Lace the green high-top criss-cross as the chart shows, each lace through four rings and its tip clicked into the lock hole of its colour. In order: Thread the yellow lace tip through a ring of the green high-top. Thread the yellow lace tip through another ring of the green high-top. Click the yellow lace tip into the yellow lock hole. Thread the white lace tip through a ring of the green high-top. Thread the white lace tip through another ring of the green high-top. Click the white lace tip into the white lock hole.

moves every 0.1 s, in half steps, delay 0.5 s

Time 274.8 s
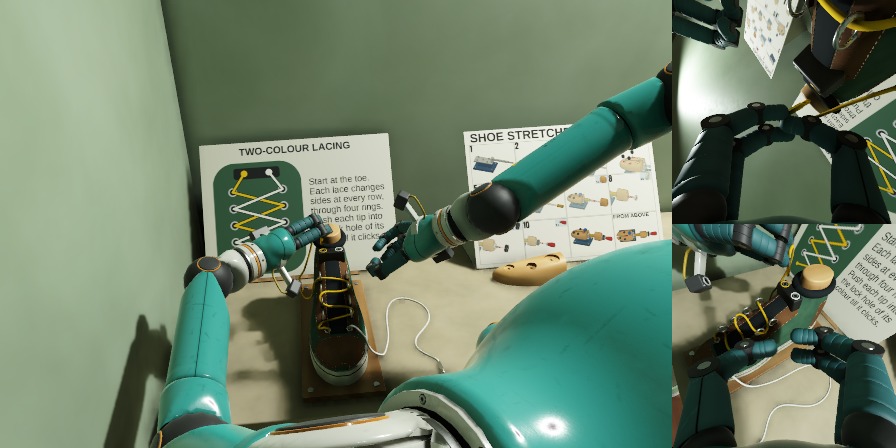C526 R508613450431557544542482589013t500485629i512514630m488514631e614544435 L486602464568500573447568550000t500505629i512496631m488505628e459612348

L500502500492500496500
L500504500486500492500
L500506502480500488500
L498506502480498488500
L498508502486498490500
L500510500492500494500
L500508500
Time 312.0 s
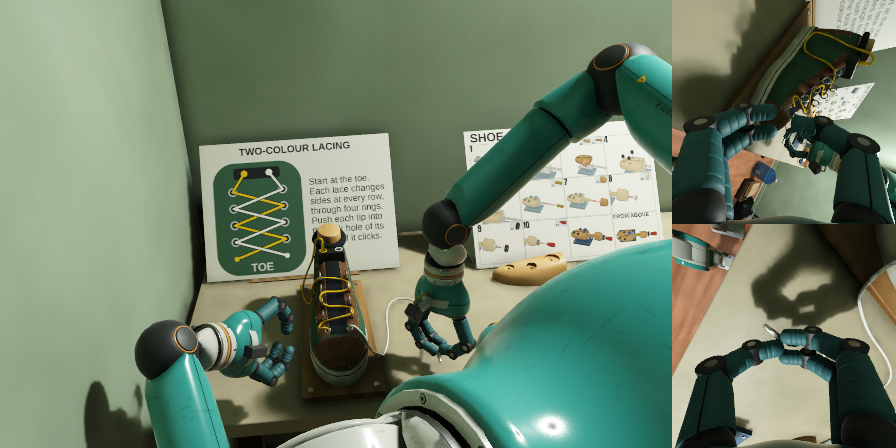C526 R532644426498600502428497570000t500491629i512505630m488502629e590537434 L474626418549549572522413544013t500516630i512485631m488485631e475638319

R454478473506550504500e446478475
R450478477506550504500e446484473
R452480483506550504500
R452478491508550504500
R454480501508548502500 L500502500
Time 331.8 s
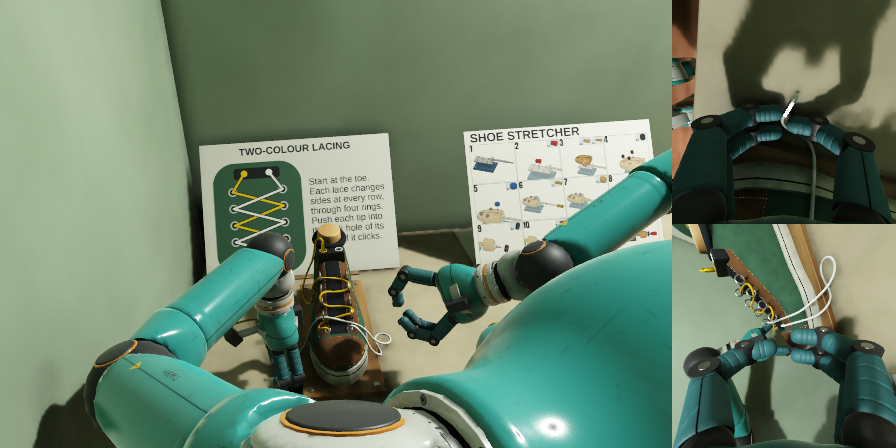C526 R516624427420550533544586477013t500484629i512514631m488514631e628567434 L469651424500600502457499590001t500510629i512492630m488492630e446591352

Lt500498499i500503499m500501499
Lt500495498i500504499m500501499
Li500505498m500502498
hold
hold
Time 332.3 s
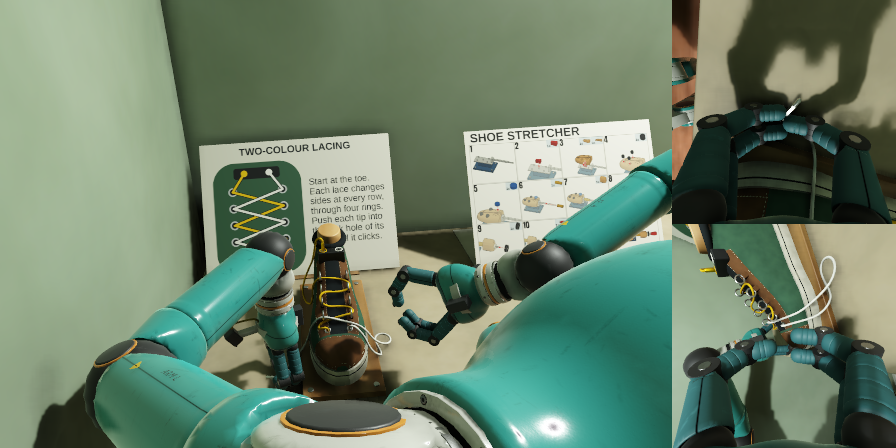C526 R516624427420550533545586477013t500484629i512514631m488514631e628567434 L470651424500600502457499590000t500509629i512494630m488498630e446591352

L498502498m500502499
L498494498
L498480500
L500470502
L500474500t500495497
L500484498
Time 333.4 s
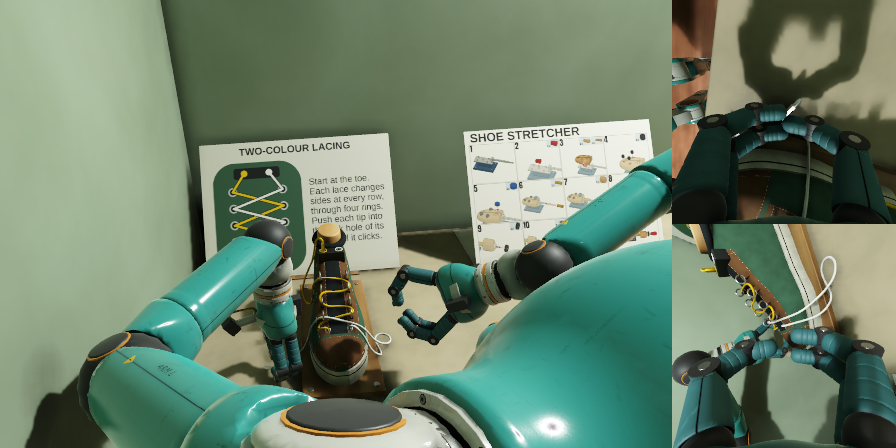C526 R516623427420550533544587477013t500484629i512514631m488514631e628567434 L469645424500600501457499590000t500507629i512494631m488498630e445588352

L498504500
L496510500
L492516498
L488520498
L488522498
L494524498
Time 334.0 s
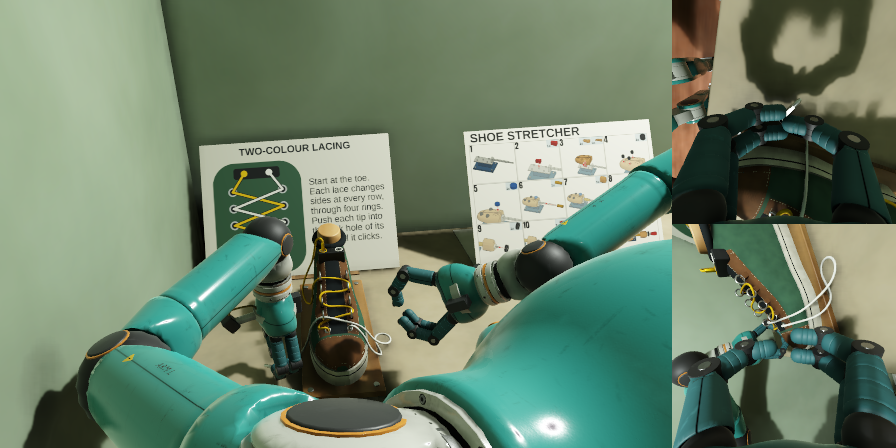C526 R516623427420550533544586477013t500484629i512514631m488514631e628567434 L469645424500600501457499590000t500507630i512494631m488497630e445588352

L498518500
L500512500
hold
hold
L500508500t500498498m500500499
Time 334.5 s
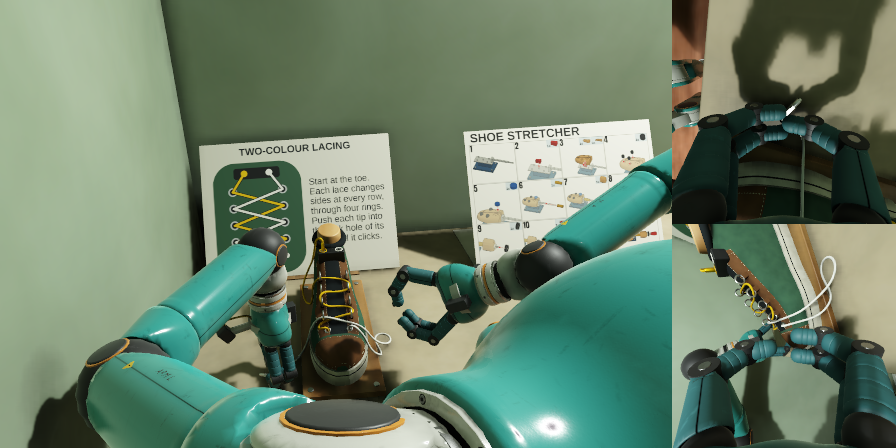C526 R516624427420550533545586477013t500484629i512514631m488514631e628567434 L467651424500600501457499590000t500507630i512494631m488497630e445590351

Lt500503499i500497499m500495500
Lt500509500i500491500m500488500
Lt500510501i500489501m500488501
Lt500510502i500489502m500487502
Lt500508502i500491502m500490502
Lt500507502i500493502m500491502
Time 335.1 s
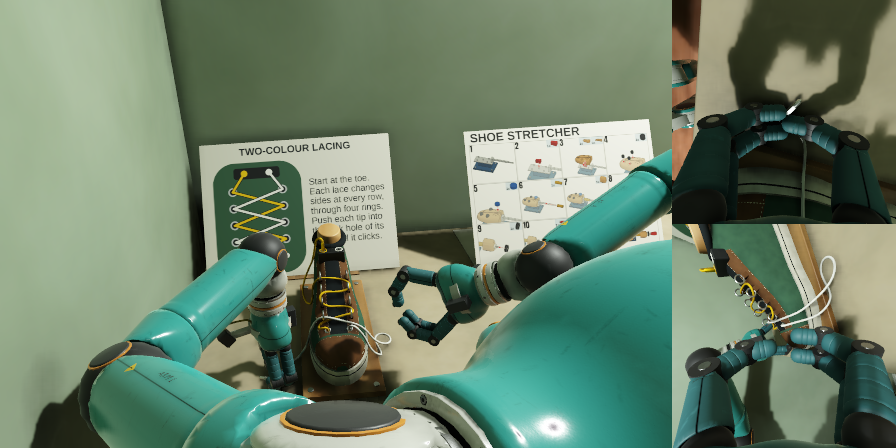C526 R516624427420550533545586477013t500484629i512514631m488514631e628567434 L467651424500600501457499590000t500507629i512494630m488497630e445591351

Li500494502
hold
Lm500497502
Lt500498500i500499500m500499500
Lt500494499i500502500m500502500
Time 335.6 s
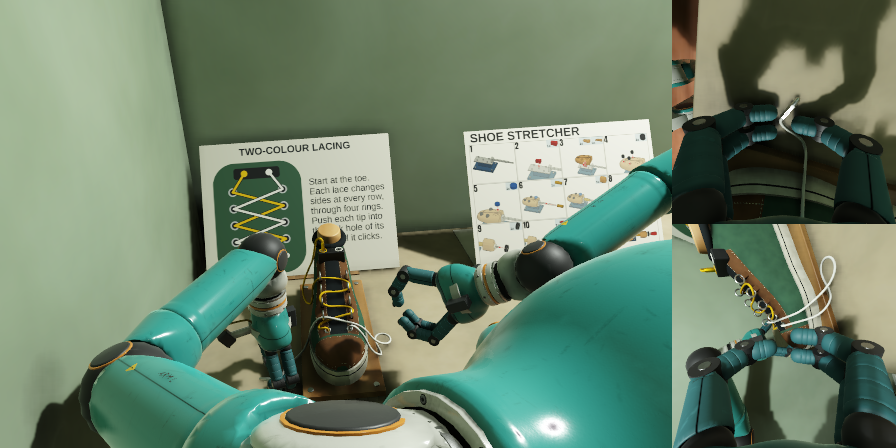C526 R516624427420550533544586477013t500484629i512514631m488514631e628567434 L467651424500600502457498590017t500518629i512484630m488484630e445591351

Lt500492498i500504499m500504499
L502506498500494500500
L504504500500486500500
L506504500500480500500
L508504500500476500500t500505502i500498502m500499502
L506502498500482500500i500497503m500498503
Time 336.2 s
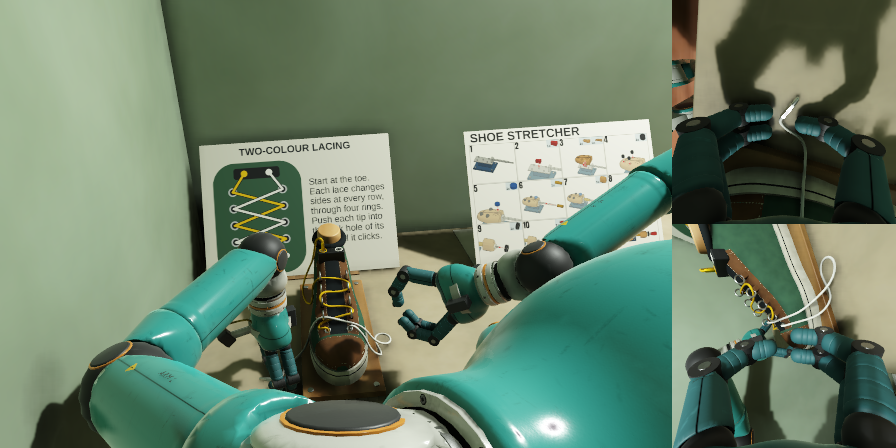C526 R516624427420550533545586477013t500484629i512514631m488514631e628567434 L467651424500600502457499590018t500517628i512482630m488481629e445591351

L504502498t500505502
L502504500t500504502i500497503m500498503
Li500497503
Li500497502m500497502
L500502500i500497502m500497502
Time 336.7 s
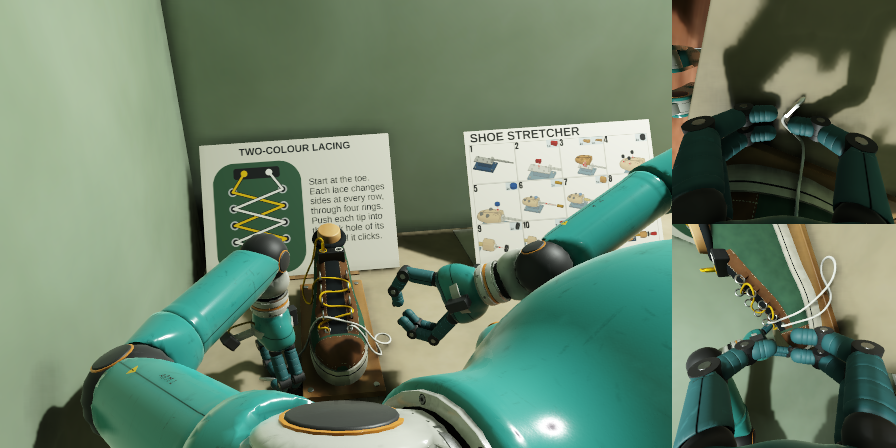C526 R516623427420550533544587477013t500484629i512514631m488514631e628567434 L468651424500600502444499583012t500514628i512485629m488485629e446592351

Li500496502
L500502500
hold
Lt500499500
Lt500494500i500505500m500505500
L500508498m500506500
Lt500495499i500506499m500506499
L498508500t500496500i500505500m500505500
Li500505500m500505500
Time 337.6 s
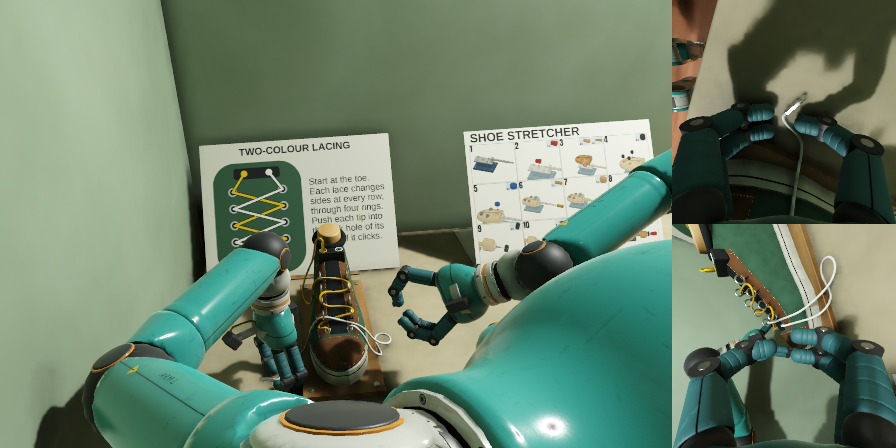C526 R516624427420550533545586477013t500484629i512514631m488514631e628567434 L468651424500600502443499582019t500519630i512482631m488483631e446591351

Lt500497500i500505500m500505500
Lt500497500i500505500m500505500
Lt500497500i500504500
Lt500497501i500503501
Lt500497501i500504501m500504501
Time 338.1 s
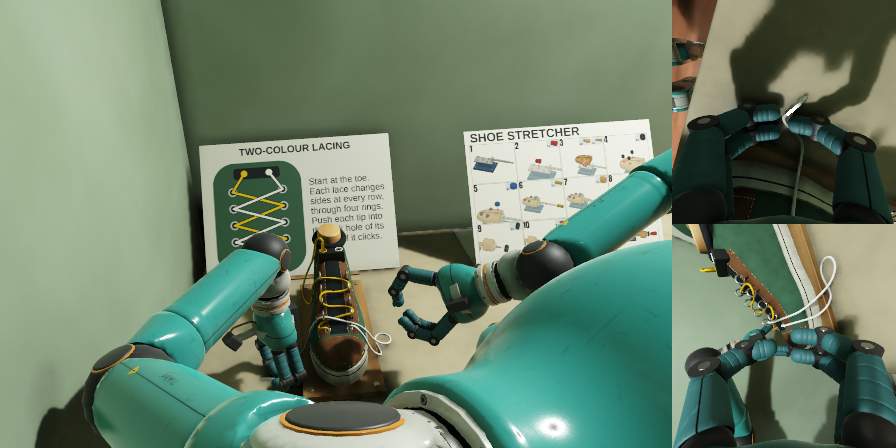C526 R516623427420550533544586477013t500484629i512514631m488514631e628567434 L468651424500600502443499582004t500512629i512490630m488491630e446592351

Lt500496501i500499501m500504501
Lt500496500
Lt500496500
Lt500498500
Lt500499499i500502499m500502499
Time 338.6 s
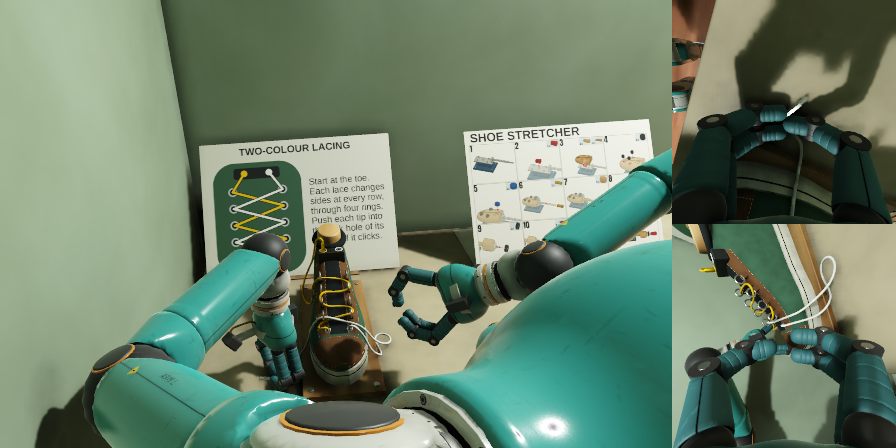C526 R516624427420550533544586477013t500484629i512514631m488514631e628567434 L468651424500600502443499582000t500507629i512495630m488496630e446592351

Lt500497497i500504498m500504498
Lt500496497
L500504498t500497498
L500498498t500496498
L500488500
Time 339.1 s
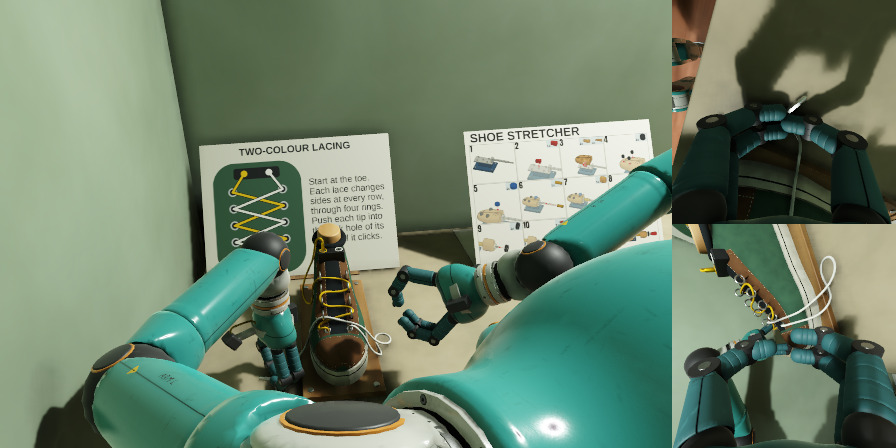C526 R516624427420550533545586477013t500484629i512514631m488514631e628567434 L468651424500600502443498582000t500506630i512494631m488497631e446592351

L500474500i500503498
L500470500t500497498i500502499m500503498
L500478500t500498498
L500488500
hold
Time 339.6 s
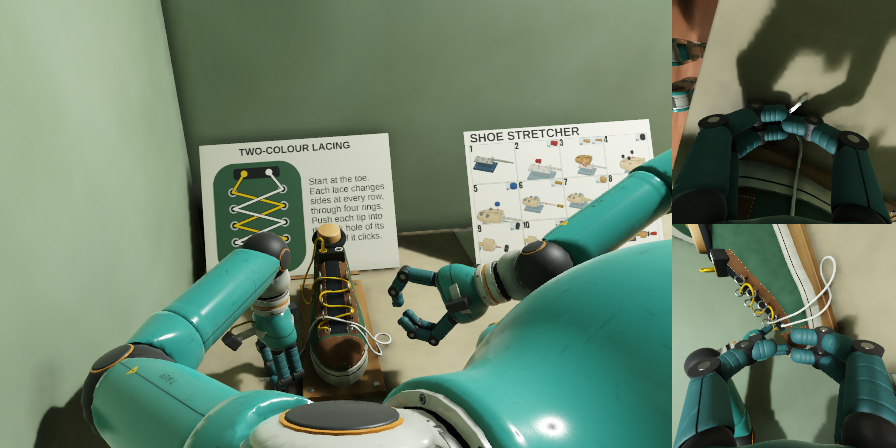C526 R516624427420550533545586477013t500484629i512514631m488514631e628567434 L468650424500600501443499582000t500506630i512495630m488498631e446591351

hold
Lm500502499
hold
hold
hold
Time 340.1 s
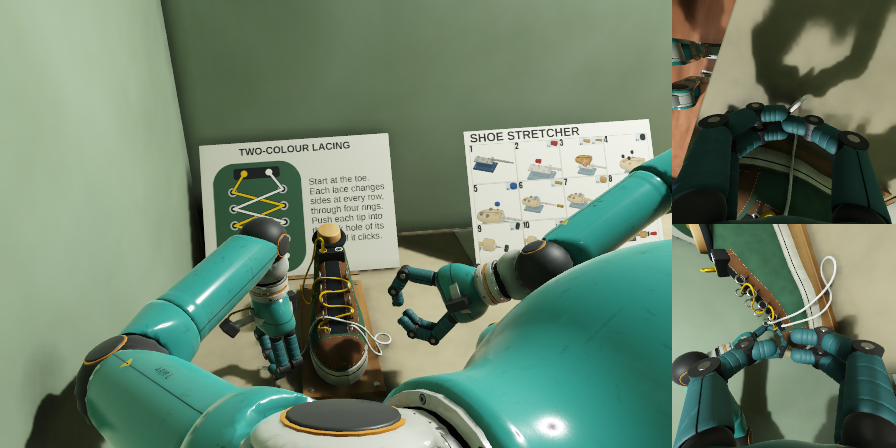C526 R516623427420550533544587477013t500484629i512514631m488514631e628567434 L468645424500600502442499582000t500507630i512495630m488498631e445589351

L502484504504494502500
L504464508508486506500
L508434514514474510500
L510412518520464514500
L510396522524458516500
L512392522524454518500t500497498m500503498
L512390524524454518500t500496498i500502499e515438530
L512392524524454518500i500503498m500504498e515410530
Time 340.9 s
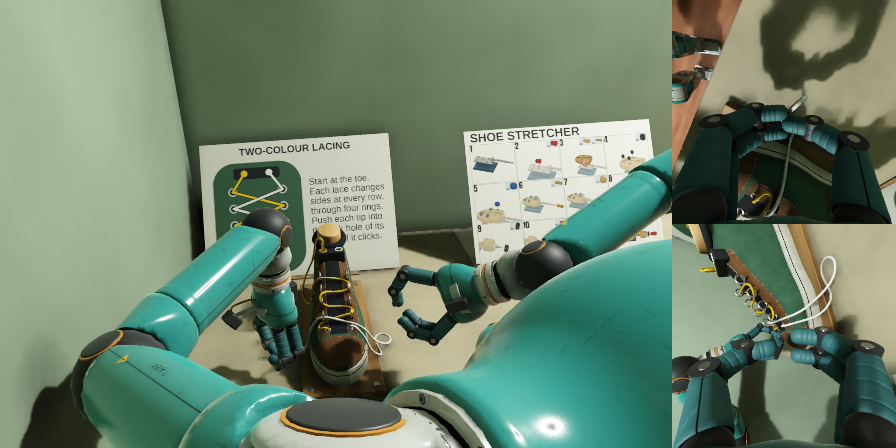C526 R516624427420550533544586477013t500484629i512514631m488514631e628567434 L469637426495600507434491575000t500507629i512495630m488498631e444586352

L512392524526456516500i500502499e518394526
L512390524526458512500t500497498m500503499e522386520
L510390524528462510500e528396514
L510390522528466508500e532406509
L512390522530470505500e532420505
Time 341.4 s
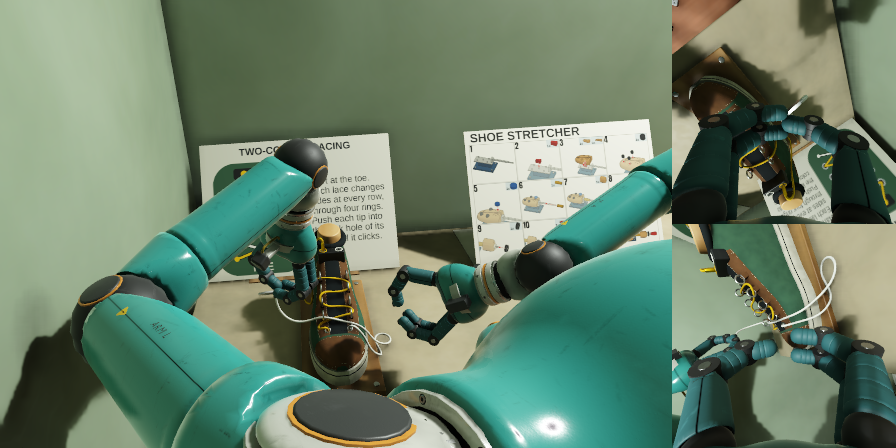C526 R516623427420550533544587477013t500484629i512514631m488514631e628567434 L471606432472593523414465536000t500507630i512495630m488498631e446569358

L510392524532476505500e530438505
L510390522534478505500
L510390522534480505500
L512390522534482505500
L512390522536482503500
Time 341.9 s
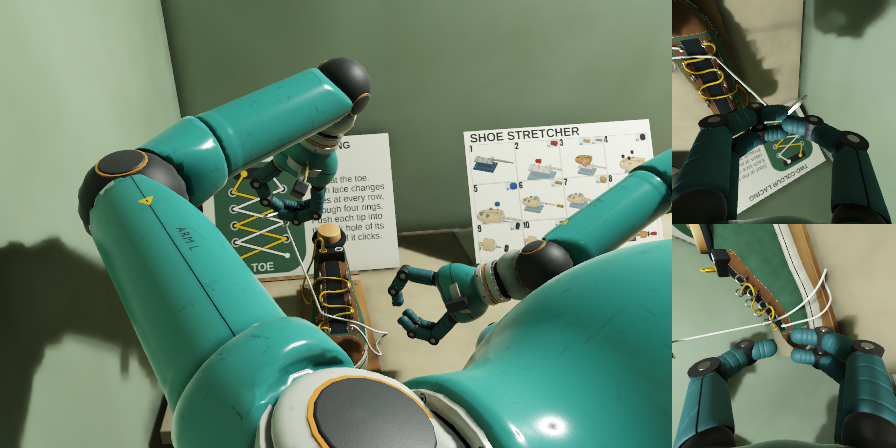C526 R516623427420550533544587477013t500484629i512514631m488514631e628567434 L474575439454582534412454493000t500507630i512495630m488498631e454542362

L510390522540480501500
L510394522542480501500
L510402522544478499500
L508416518546474493500
L504454510542470485500e524486502
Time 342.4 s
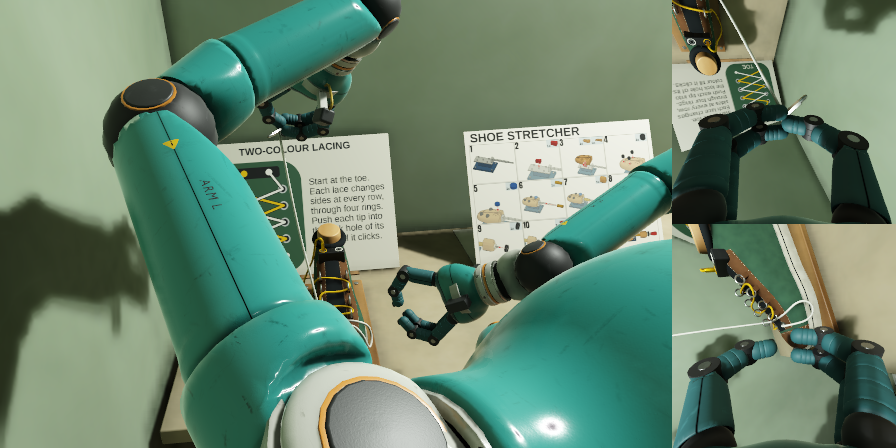C526 R516624427420550533544586477013t500484629i512514631m488514631e628567434 L477544445444567549417459462000t500507630i512495630m488498631e463528363

L500500502538470477500e506504506
L494540496533472469500
L492568490529474460500
L490586486525476456500
L490594482523478454500e448546495
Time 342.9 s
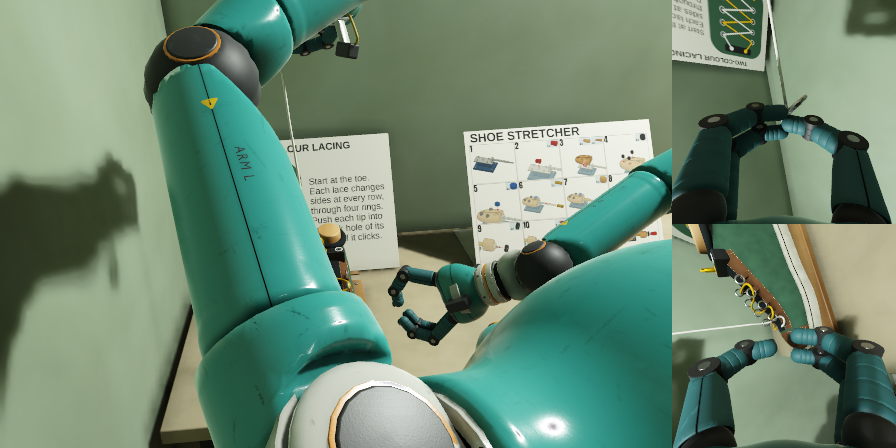C526 R516624427420550533544586477013t500484629i512514631m488514631e628567434 L479521450435549557429486431000t500507630i512495630m488498631e472520363

L490600482521476454500e446534483
L490604480519474454500e450540483
L490606482517472454500e456558491
L492602484515470454500e462568495
L492600484511466456500e472568498
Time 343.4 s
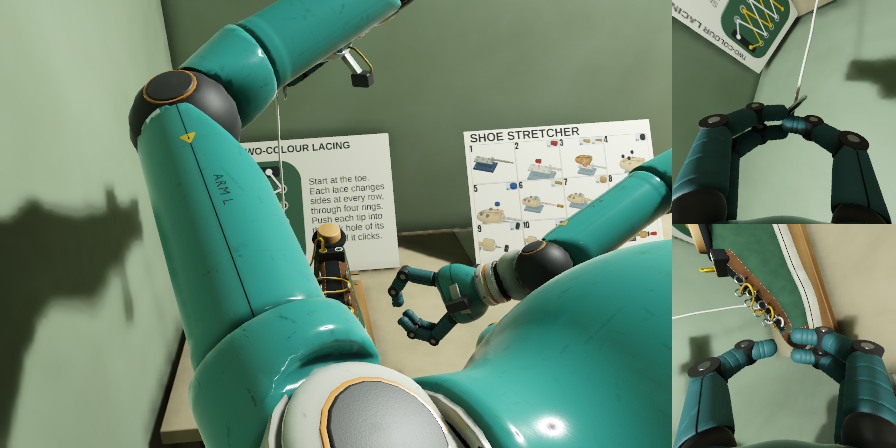C526 R516624427420550533545586477013t500484629i512514631m488514631e628567434 L477540447441558556452530418000t500507630i512495630m488498631e462532364

L490594482507462460500
L490594482503460462500e484552496
L490598484499460462500e484544494
L490596484499458462500e486550492
L496598484499458462500e490560492
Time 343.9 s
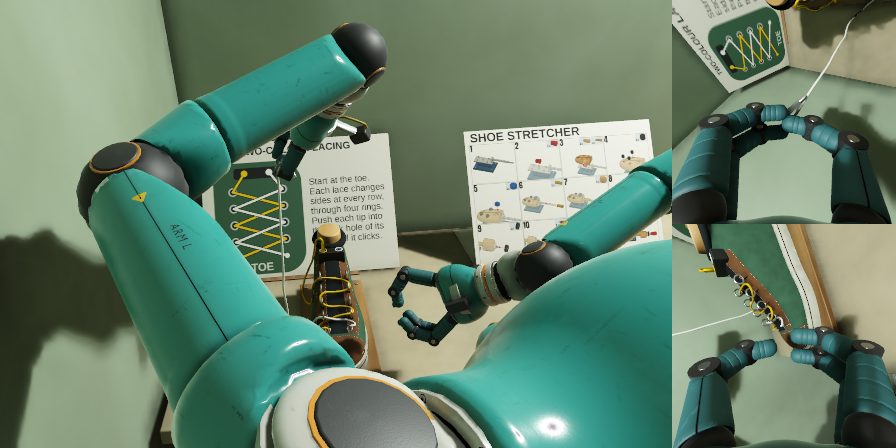C526 R516624427420550533545586477013t500484629i512514631m488514631e628567434 L475568442454573551494555416000t500507630i512495630m488498631e451547361

L504598486497460464500
L514596490495464468500
L530578495494470476500
L542560501494476484500
L548548505496480488500
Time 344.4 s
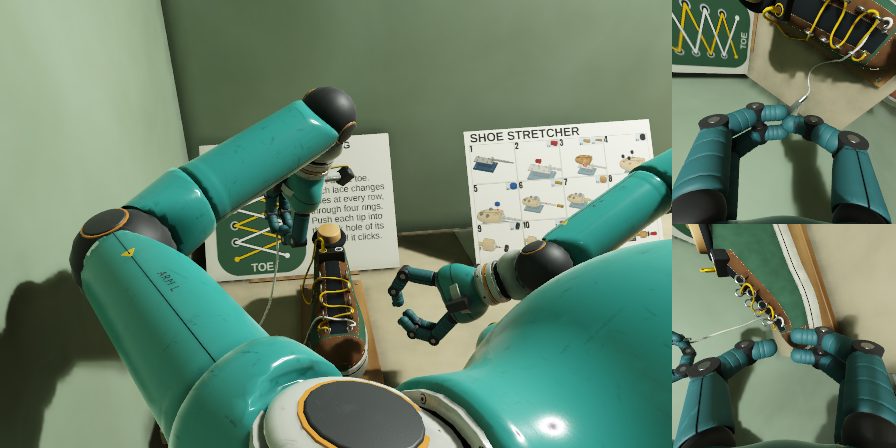C526 R516623427420550533544587477013t500484629i512514631m488514631e628566434 L473595437467588535546547425000t500507630i512495630m488498631e447562360

L550544507496482490500
L538538509496490492500
L522530510
L510520508
L506512506502500500500
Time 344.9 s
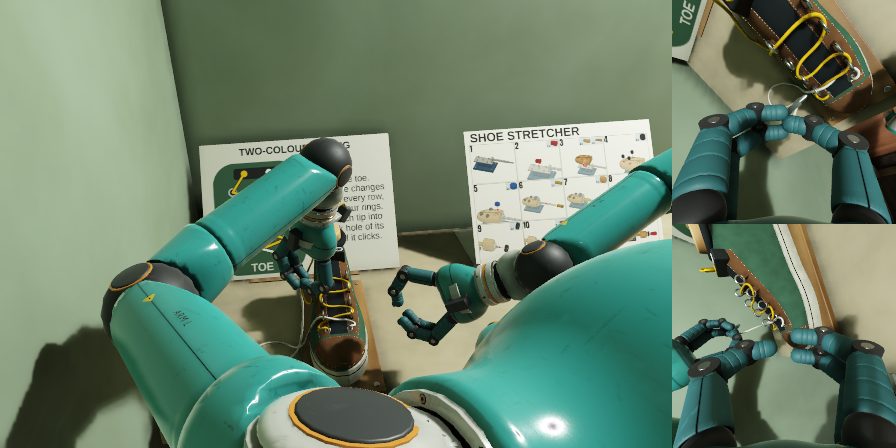C526 R516624427420550533545586477013t500484629i512514631m488514631e628567434 L482616436479595523573531440000t500507630i512495631m488498631e452576362

hold
hold
L500500500
hold
hold
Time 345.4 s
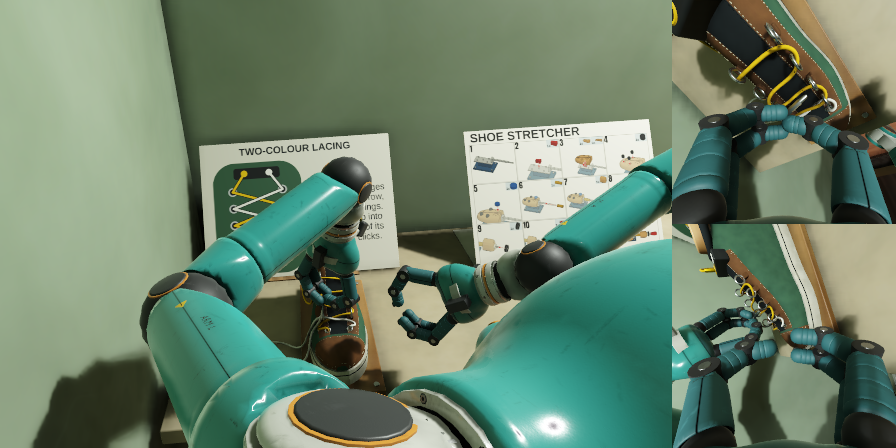C526 R516624427420550533545586477013t500484629i512514631m488514631e628567434 L488623438481596520577527443000t500507630i512495631m488498631e458580365

R498502506 L502502502504500498500
R496506514 L504502502508502496500
R490512524500498500500 L504506502512502494500
R485518534 L506506504514502494500
R485520540502496500500 L510504504
R485520542 L514504504502500498500e502498504
R481516540500498502500 L516504506m500503498
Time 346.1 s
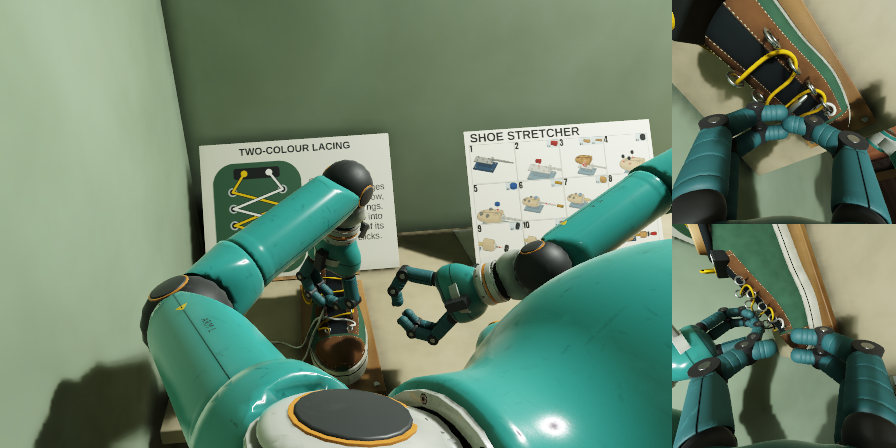C526 R516624428420550533545586477013t500484629i512514631m488514631e628567434 L489624439483596524577528443000t500507630i512495631m488498631e457581364

R477510538500496502500 L512502504m500502498
R475502534 L514502502
R476498530500498500500 L512502502m500502499
R476494522 L508502502m500503499
R478494514 L506502502t500497498
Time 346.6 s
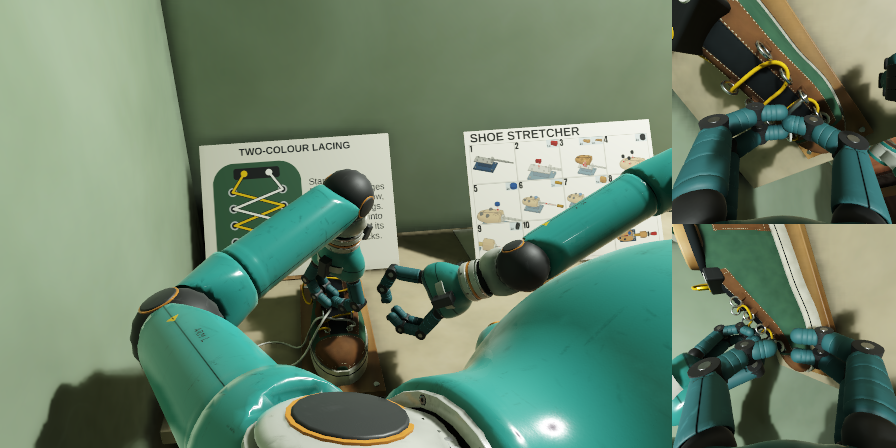C526 R511629438419549532545587479013t500484629i512514631m488514631e625569434 L491625440486594530578529445000t500507630i512495631m488498631e456582363

R484494508 Lt500496498i500503498m500504498
R490496504
Lt500496497
hold
Lt500495497
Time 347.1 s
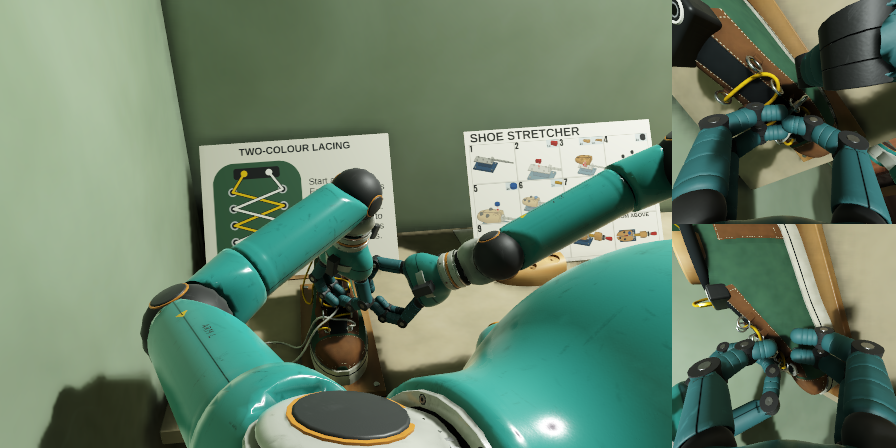C526 R504629445418549530545587480013t500484629i512514631m488514631e620568436 L494625441486595529578529444000t500506629i512495631m488498631e458582364

hold
hold
R500502498500502496500 Li500504498
R498502496500508490500
R494502492500514486500
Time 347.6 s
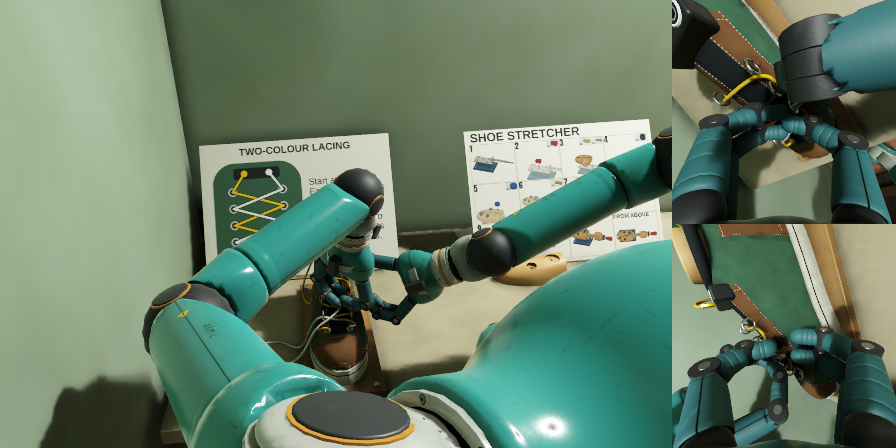C526 R503628446418549530545587480013t500484629i512514631m488514631e619567436 L494625441486594530578529444000t500506629i512495630m488498631e458582364

R492504490500516482500 Lm500505498
R490502492500510486500
R488500494
R488498498 Lm500505497
R492498500
hold
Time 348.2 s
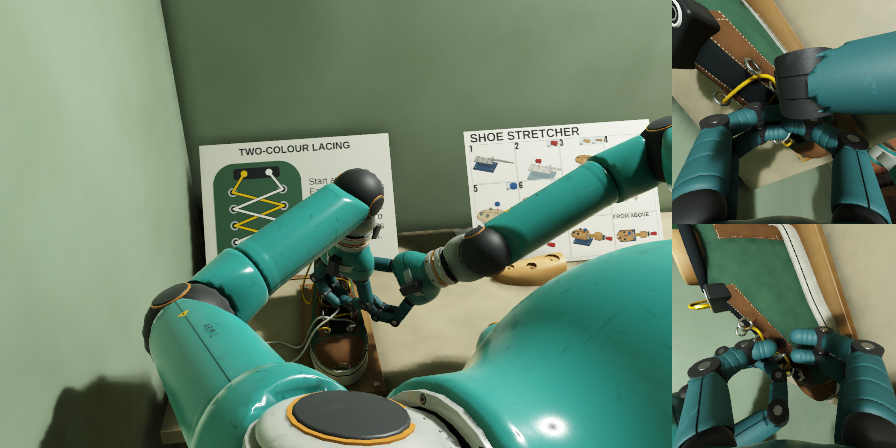C526 R502629444426557537551582476013t500484629i512514631m488514631e612563438 L494625441486594530578529444000t500506630i512496631m488498631e458582364

hold
Li500503498m500504498
Lt500497498i500502499m500503498
Li500501499
hold
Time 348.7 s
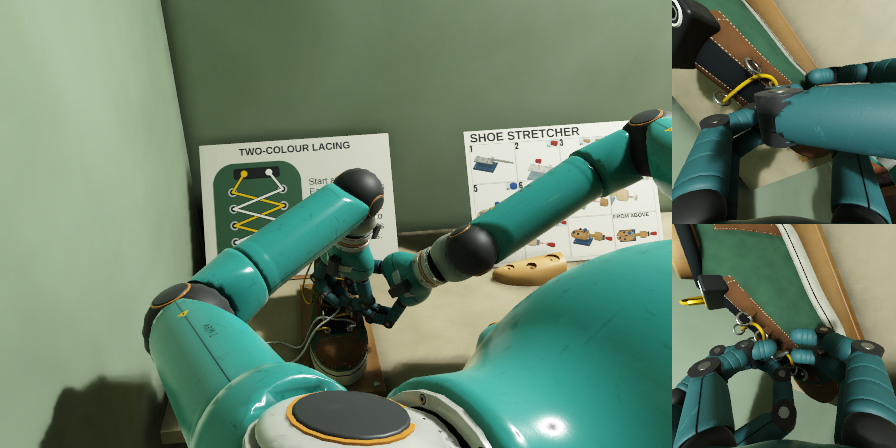C526 R500629444428559538553581475013t500484629i512514631m488514631e608562438 L494625441486595529578529444000t500506630i512496631m488498631e458582364

Rt500504500i500496500m500496500
R496500500t500505500i500495500m500495500
R494500500i500495500m500495500
Rt500504500i500495500m500495500
R498498500t500504500i500495500m500495500 Li500502499
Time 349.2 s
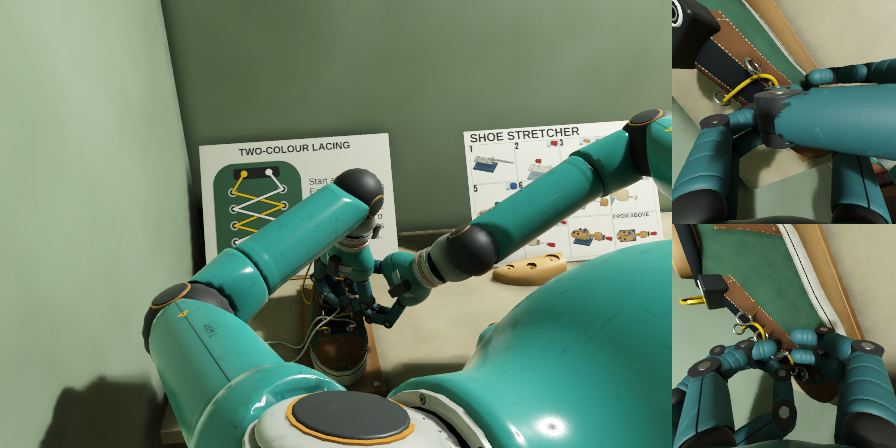C526 R500629444428558538553581475013t500484629i512514631m488514631e608562438 L494625441486594530578529444000t500506630i512496631m488498631e458582364

Ri500495500m500495500
Rt500501500m500499500
Rt500501498i500499498m500498498
Rt500503496i500498497m500496496
Rt500505496i500497497m500494496
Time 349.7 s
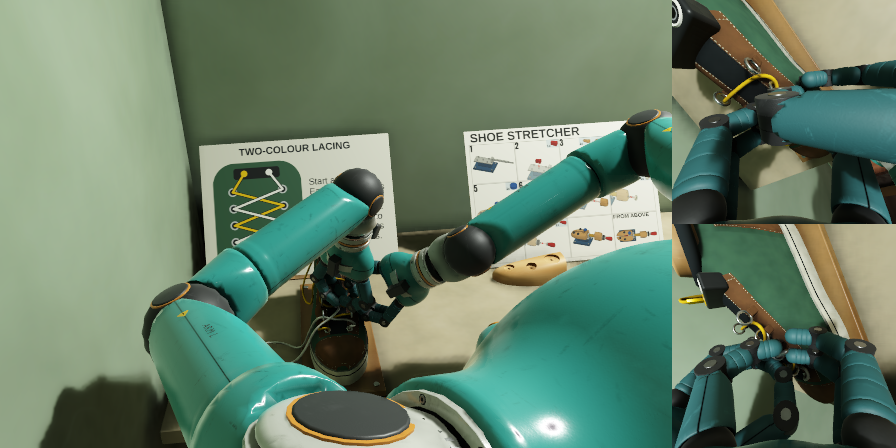C526 R499629444428559538553581475000t500491630i512508631m488508631e607562438 L494625441486594529578529444000t500506630i512496631m488498631e458582364

hold
Ri500497499
hold
Rt500504498m500494497
hold
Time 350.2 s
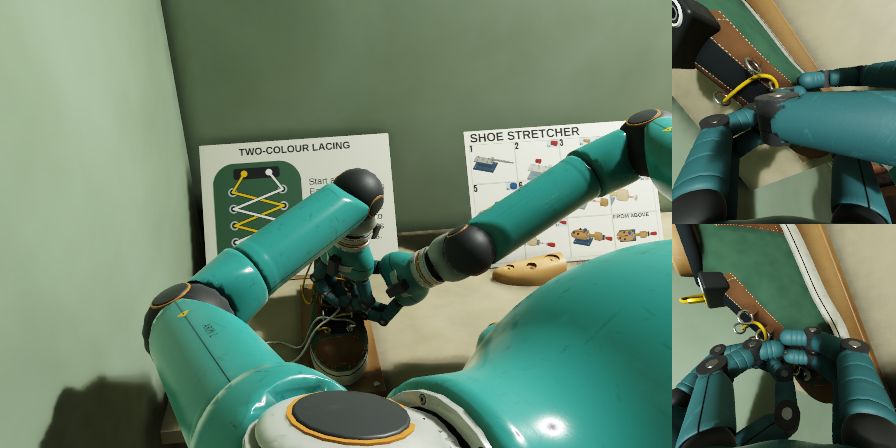C526 R499629444428558538553581475000t500493628i512504629m488506630e607562438 L494625441486594530578529444000t500506630i512496631m488498631e458582364

hold
Rt500503499i500499500m500495498
Rt500501501i500500501m500496499
Rt500500501i500501501m500497499
Rt500501500
hold
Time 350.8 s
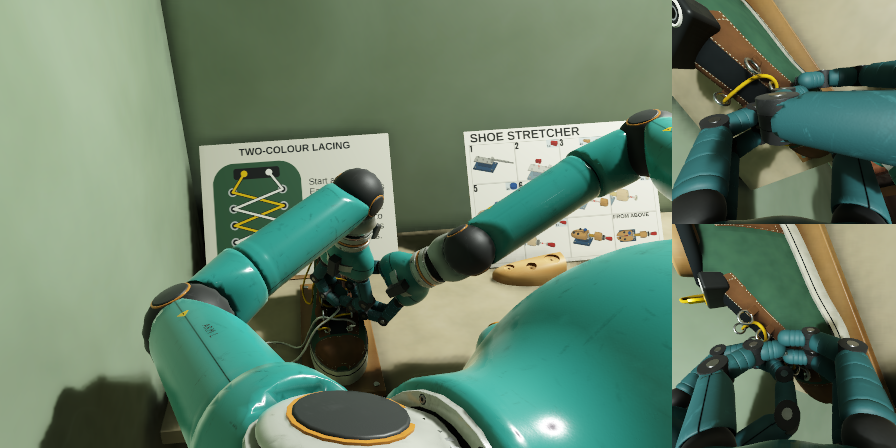C526 R499629444428559538553581475000t500493628i512502628m488506630e607562438 L494625441486594529578529444000t500506630i512496631m488498631e458582364

Rt500502499m500496498
hold
Li500501499m500502499
Lt500500499i500499499m500499499
Lt500505500i500494500m500493500
L500500500t500509501i500491500m500489500
Lt500509501m500489500
Lt500508501m500493500
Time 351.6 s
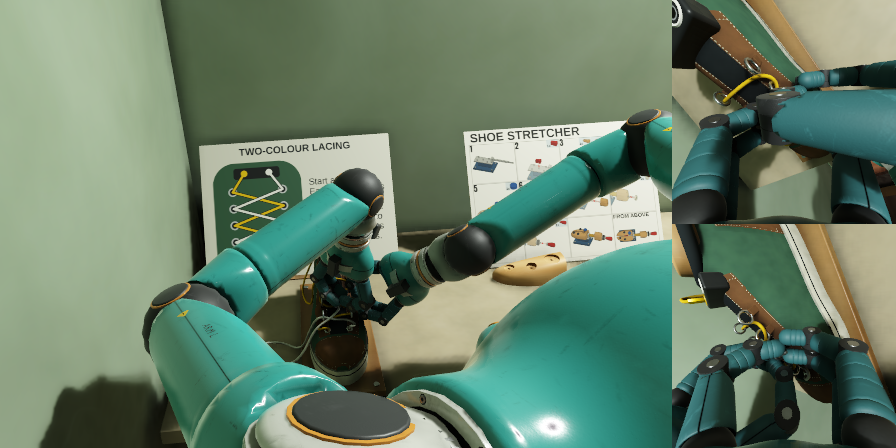C526 R499629444428558538553581475000t500493629i512504630m488506631e607562438 L494625441486594530578529444000t500506630i512496631m488498631e458582364

Lt500506500i500497500
Lt500505500
Lt500504501
hold
hold
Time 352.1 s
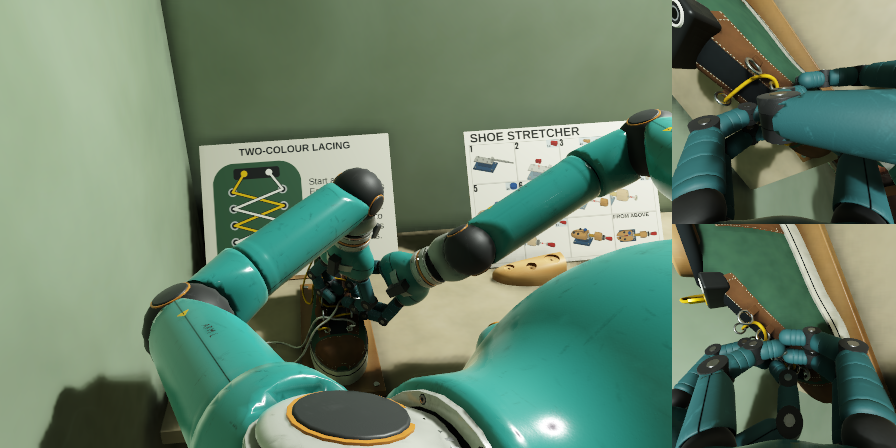C526 R499629444428558538553581475000t500493629i512504630m488506631e607562438 L494625441486594530578529444010t500514629i512487631m488487630e458582364

Lt500502502
R500498500 L500500500t500502503
R502500500 L500500498
R506502502 L498498496t500501502
R512504502 L494490494t500501502
R518504502 L488482490502498496500t500500501
R526506502498502496500 L478472486502492490500t500498500
R534508501494502492500 L470468484500484484500t500498499
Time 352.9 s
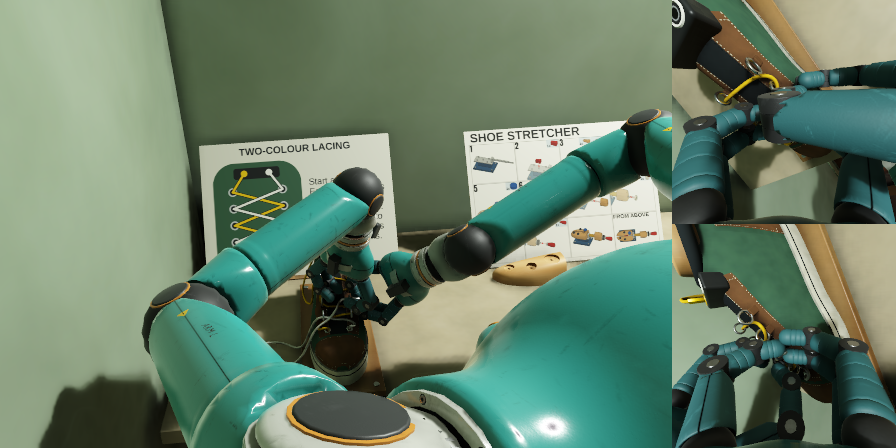C526 R499628443428559538553581475000t500493629i512504630m488506631e607562438 L494625441486595530578529444014t500517629i512486631m488486631e458582364

R540508497488500482500 L468474487500476474500
R544508497484502472500 L472482492501472468500t500499499
R544508495483502468500i500499499 L478488494500476472500
R544510495481502466500t500503499i500498499m500495497 L486494498500484482500
R542512497481502466500t500503498 L494498500
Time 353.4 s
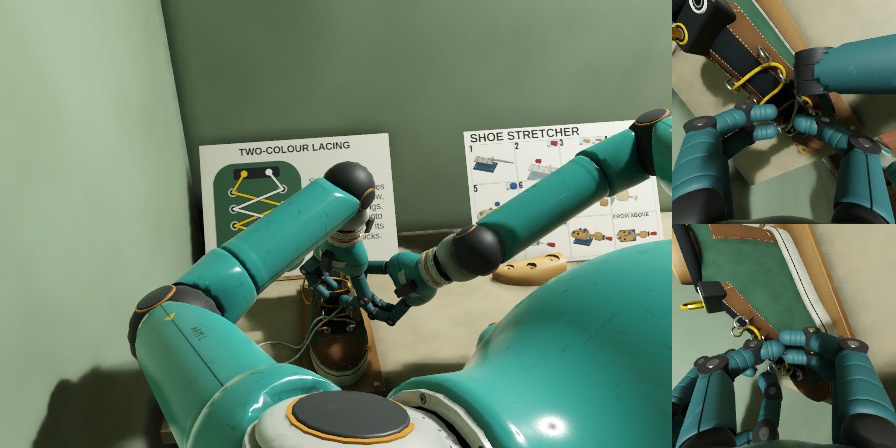C526 R504630444430560538554580474000t500493629i512504630m488506631e612561438 L491620438490595530582525448014t500517631i512486631m488486631e452582361

R540514497483500468500t500504498i500498499m500494497 L500500500500498498500
R542516495483502468500i500498499
R542518495481502466500t500503499 L500500500
R544524495481502466500t500501500i500500501m500496498
R548530495481502468500e476494500
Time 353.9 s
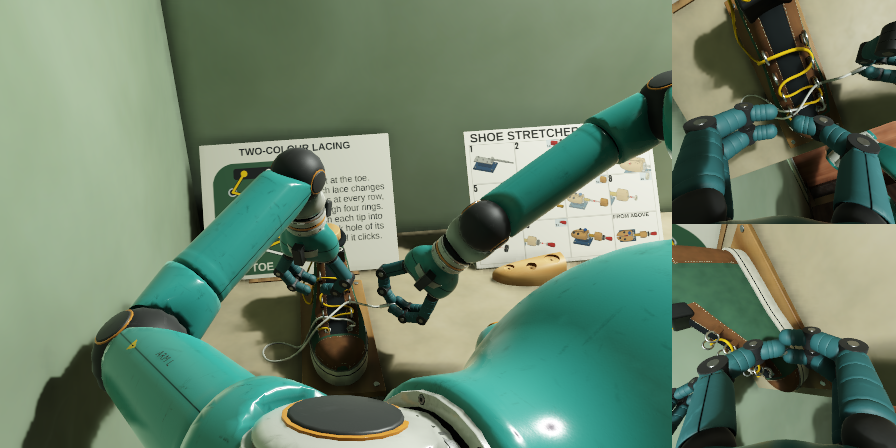C526 R517633443450582528573557462000t500493629i512503629m488506631e609544436 L485616436505595530594506466013t500516630i512485631m488486631e448584356

R554538495481502468500
R556540495483502468500t500502499i500500499
R550542495488500476500
R540540497494500486500
R530534497
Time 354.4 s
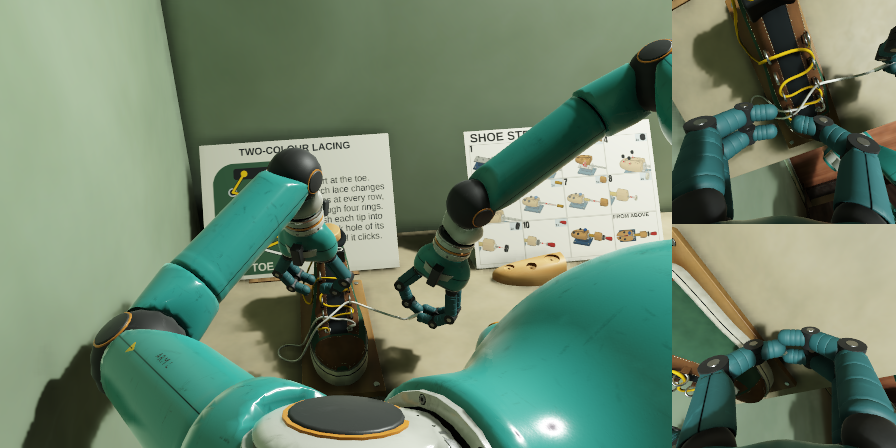C526 R530638442478597513585525454000t500492629i512503630m488506631e603538435 L485616436505595530594505466013t500516630i512485631m488486631e447585356

R520528498
R512520500
R506514500
hold
hold
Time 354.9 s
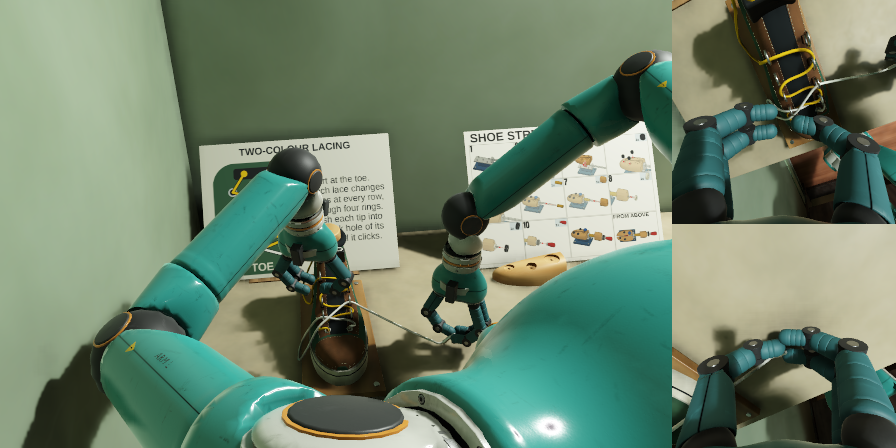C526 R543649440500600502588501452000t500492629i512503629m488506631e602543436 L485616436505595530594505466013t500516630i512485631m488486631e447585356

Rt500503499i500499500
Rt500503498m500496498
Rt500504498i500498499m500495498
Rm500495497
Rt500505497i500497498m500494497
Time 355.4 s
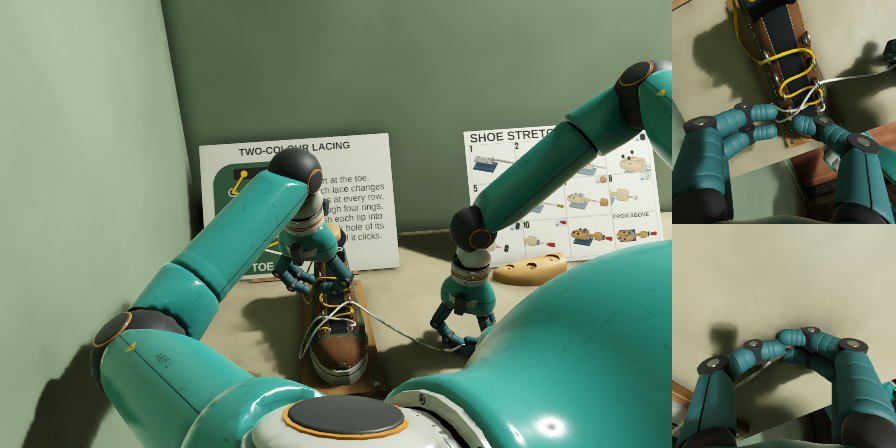C526 R546653440500600502587501452000t500492629i512503629m488505630e603545437 L485616436505595530594505466013t500516630i512485631m488486631e447585356

R500502500
Rt500505497
Rt500505497
hold
hold
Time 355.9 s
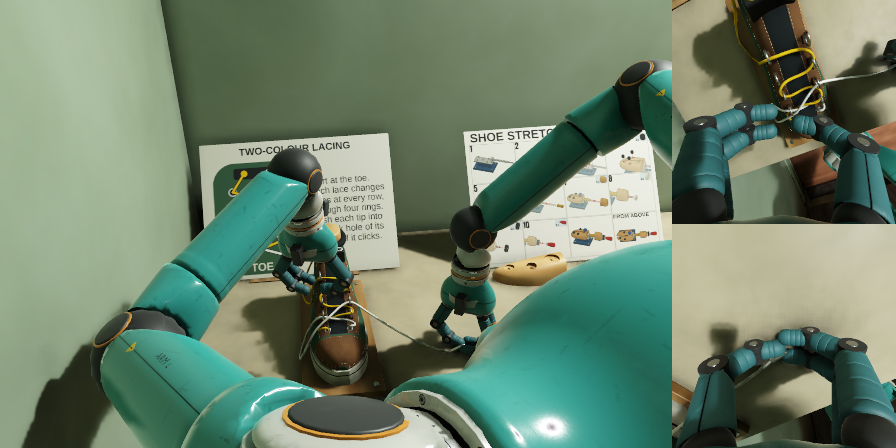C526 R546653440500600502587501452000t500493629i512502629m488505630e603545437 L485616436505595530594505466013t500516630i512485631m488486631e447585356

hold
hold
Le512518502
Le524536502
L502500500e528542504
